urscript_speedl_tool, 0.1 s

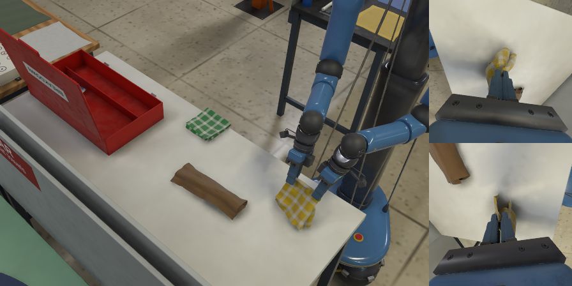R 296 1198 983, -18 94 -29, 64 33 70, 10. L 373 1193 915, -33 93 -14, -63 -33 -70, 4. Base. Camera 1305, 2 72 69, 100 -3 0

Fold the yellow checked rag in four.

speedl(in_tool([0.001, 0.087, 0.011, 0.09, -0.03, 0.00]), a=5) # right
rq_move(240) # right
speedl(in_tool([-0.001, -0.087, 0.011, -0.08, 0.03, 0.02]), a=5) # left
rq_move(244) # left
set_base([0.000, 0.000, 0.00])
